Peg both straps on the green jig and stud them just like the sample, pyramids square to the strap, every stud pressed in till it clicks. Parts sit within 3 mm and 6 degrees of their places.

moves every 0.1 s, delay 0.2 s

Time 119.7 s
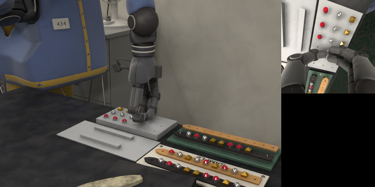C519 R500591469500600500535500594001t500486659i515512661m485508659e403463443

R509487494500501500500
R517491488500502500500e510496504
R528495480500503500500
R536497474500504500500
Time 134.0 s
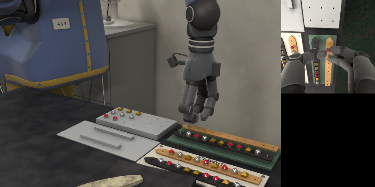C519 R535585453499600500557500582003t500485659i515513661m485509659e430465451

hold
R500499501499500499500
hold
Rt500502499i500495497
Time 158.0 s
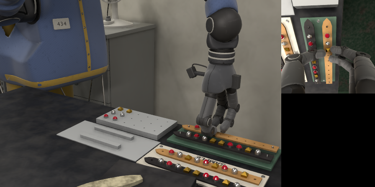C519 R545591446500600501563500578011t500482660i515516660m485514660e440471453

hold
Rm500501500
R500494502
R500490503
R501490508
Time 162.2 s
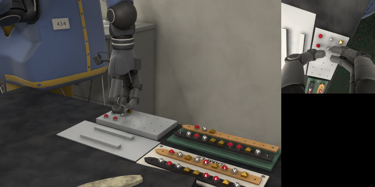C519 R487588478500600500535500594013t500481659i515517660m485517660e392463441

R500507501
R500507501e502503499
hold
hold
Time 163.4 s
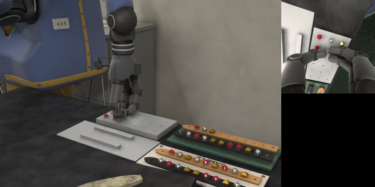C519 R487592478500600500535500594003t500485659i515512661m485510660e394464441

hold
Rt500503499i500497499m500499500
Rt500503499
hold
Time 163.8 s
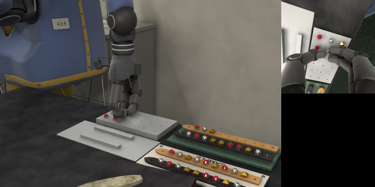C519 R487592478500600500535500594003t500485659i515512660m485510659e394464441

hold
R500495501i500496498
R500491501
R501487501
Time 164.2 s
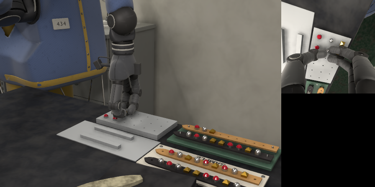C519 R487592478500600500535500594002t500486659i515512661m485509659e394464441

R503485499
R510486495500501500500
R519490491500502500500
R531495485500504501500e523499504
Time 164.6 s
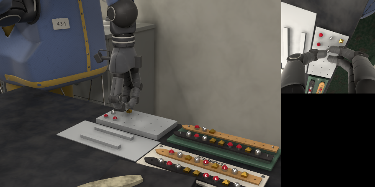C519 R488586477500600500535500594002t500486659i515512661m485509659e392462442

R540498480500505501500e531501505
R543499477499505500500e533504505
R543499477499506499500e532505505
R543498477499506499500e533506506
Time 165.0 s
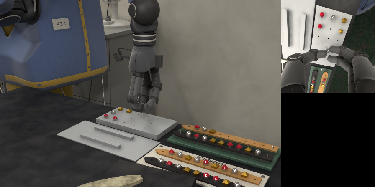C519 R503585469499600501541499591002t500486659i515512661m485509659e402461444

R543498477499505499500e535507507
R544499477499505499500e536509508
R544498477499506499500e537509510
R543499478499506499500e537510511
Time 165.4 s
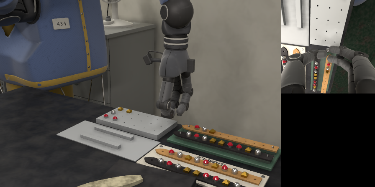C519 R522585458499600501549500587002t500486659i515512661m485509659e418463447

R542498478499505499500e537511512
R535499481499504499500e534510512
R528500485499504499500
R519501491
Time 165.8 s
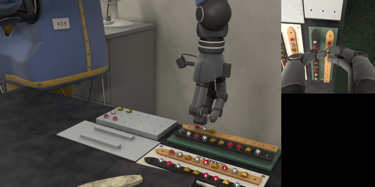C519 R541585448499600501555499583002t500486659i515512661m485509659e434466452

R513502494499501499500
R508501496499501500500
R505500499499501500500
hold
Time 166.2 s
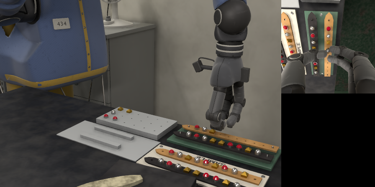C519 R549586443500600501558499581002t500486659i515512661m485509659e443469456

R500498501499500499500
hold
hold
hold
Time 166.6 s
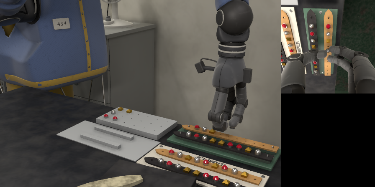C519 R550586443500600500559500581002t500486659i515512661m485509659e444470456

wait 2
R498502502
R497504503
R498504503
R499503502
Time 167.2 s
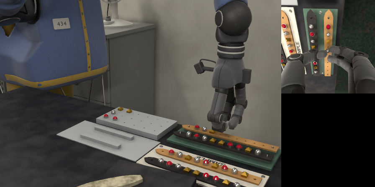C519 R550587443500600500559500581002t500486659i515512661m485509659e444470456

R499503502
R499503502
R499502501
R500501501
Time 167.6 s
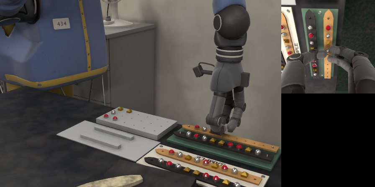C519 R549589444500600500559500581002t500486659i515512661m485509659e444471455

Rt500502499i500495497m500499500
hold
hold
Rt500501500i500498499
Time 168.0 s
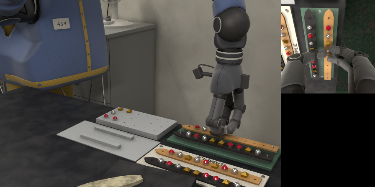C519 R549590444500600500559500581002t500486659i515512661m485508659e444472455

Rt500500499i500500501m500501500
Rt500499500i500502500m500502500
Rt500497500i500503500m500504500
Rt500495500i500506500m500507500
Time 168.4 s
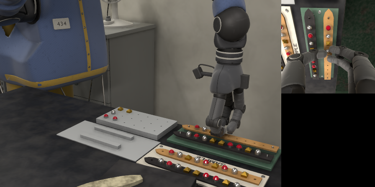C519 R549590444500600500559500581002t500485659i515512661m485508659e444472455

Rt500497500i500505500m500507501
hold
Ri500501499
R500497501
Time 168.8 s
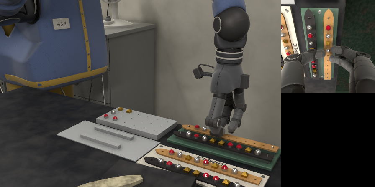C519 R549590444500600500559500581012t500481659i515517661m485515660e444472455

R500493502m500501500
R500491505
R501493511
R502498511
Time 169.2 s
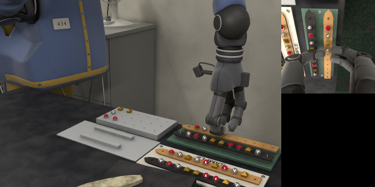C519 R550589444500600500559500581013t500481659i515517660m485517660e444471455

R501503507
R498509501
R496515496
R496516496
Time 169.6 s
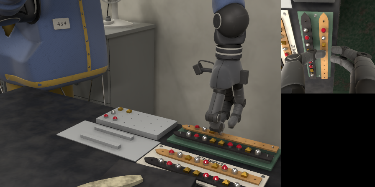C519 R550589447500600500559500581013t500482658i515517660m485517660e444471456

R497513498t500496505
Rt500493507
Rt500491509
Rt500489511
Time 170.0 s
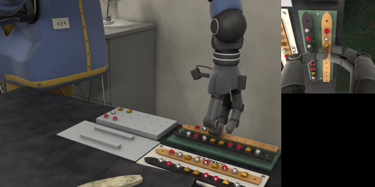C519 R549591445500600500559500581007t500488651i515517660m485517660e443473454

R501502503t500488512e505501502
R504492507t500487513e506496505
R503487508t500486513e503495504
R498486505t500489509
R490489505
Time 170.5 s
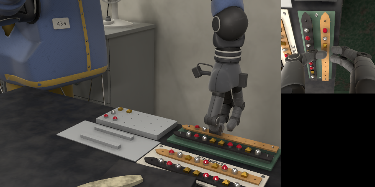C519 R550589447500600500559500581012t500483657i515517660m485517660e444471456

R483493507500498500500t500504497
R474496510500497500500t500508493
R463498514500496500500t500508493
R455499516500495500500e463494485
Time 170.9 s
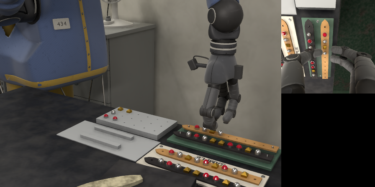C519 R546586449500600500558500582022t500473666i515517660m485517660e440468454

R453499517501494501500e462493487
R454498517501494501500e463495488
R455499516500495501500t500501500e463497489
R454499517500495501500e464498490
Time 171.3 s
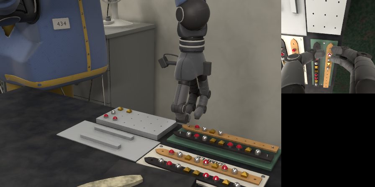C519 R530586455501600499552500585014t500481659i515517660m485517660e423464448

R454499517501494501500e463499490
R454498517501494501500e462500491
R454499517501495501500e463501493
R459500515500495501500e466501494
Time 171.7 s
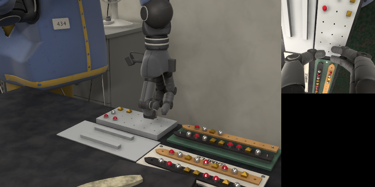C519 R506586463501600499544500590013t500481659i515517660m485517660e405462444

R467501512500496501500e474503495
R476503509501497501500e481504496
R483504507501498501500
R488504505
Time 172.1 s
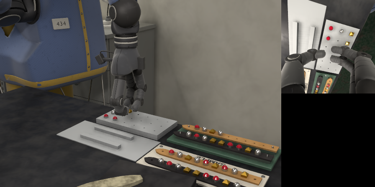C519 R488586469501600499537500593013t500481659i515517660m485517660e390462441

R493504504
R497502502
hold
R500499501500499500500
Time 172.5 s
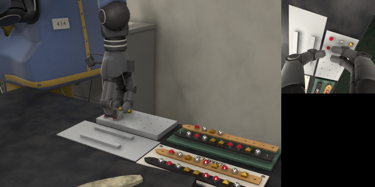C519 R482588471500600500536500593013t500481659i515517660m485517660e386463440

hold
hold
hold
R500501502
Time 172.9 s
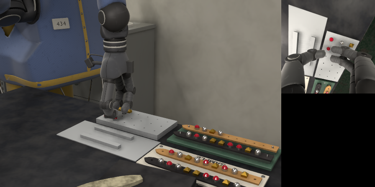C519 R482589471500600500535500594013t500481659i515517660m485517660e385464440

R500505502
R500507501
R500506501
R500503502
hold
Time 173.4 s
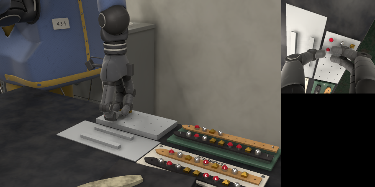C519 R482591471500600500535500594013t500481659i515517660m485517660e386465440

R500499501
R500499501t500504500i500496500m500496500
Rt500505500i500495500m500495500
Ri500495500m500495500
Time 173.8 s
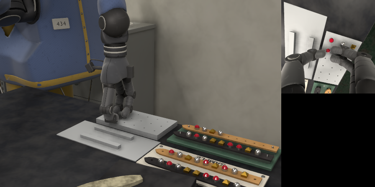C519 R482592471500600500535500594013t500482659i515517660m485517660e386466439

Rt500504500i500495500m500495500
Rt500499500i500499500m500495500
Rt500499499i500500499m500495500
Rt500501498i500498498m500500499
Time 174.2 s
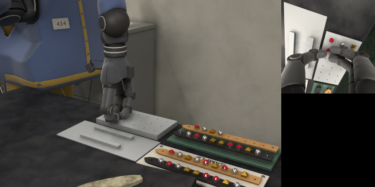C519 R482592471500600500535500594004t500485660i515514661m485511660e386466439

Rt500504498i500497499m500500499
hold
hold
R500495501i500496498
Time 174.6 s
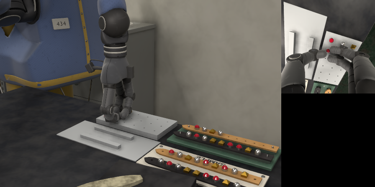C519 R482592471500600500535500594003t500485659i515513660m485509659e386466439

R500491501
R501487501t500502499
R504484500
R511485497500501500500e506492504
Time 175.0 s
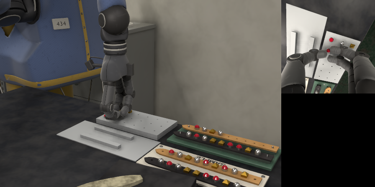C519 R482590471500600500535499594003t500486659i515514661m485509659e386465440

R519489493500502500500
R530494488499503501500
R539498484499504501500
R543498483500505500500e533503504
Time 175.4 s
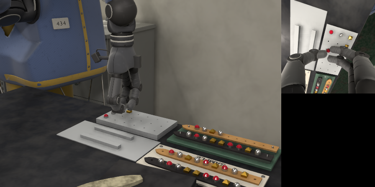C519 R489585468500600500537500593003t500486659i515514661m485509659e389462441

R543498483500505499500e532503505
R543498484499505499500e535504506
R543498484499505499500e536505507
R543499483499505499500e536506508
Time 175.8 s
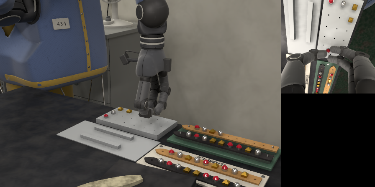C519 R508585460499600501544499590003t500486659i515514661m485509659e404462444

R542499483499504499500
R543498483499504499500
R542499483499505499500
R543498483499505499500e540509514
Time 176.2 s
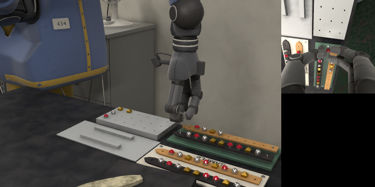C519 R527585452499600501550500587003t500486659i515514661m485509659e421464448

R541499484499505500500e542509517
R535499486499504499500e535510514
R527500490499503499500
R519501493499502499500
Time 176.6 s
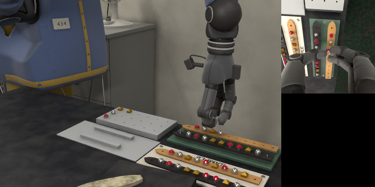C519 R546585444499600501556500583003t500486659i515514661m485509659e439467454

R513502496
R508501497499501499500
R504500499
R502500501
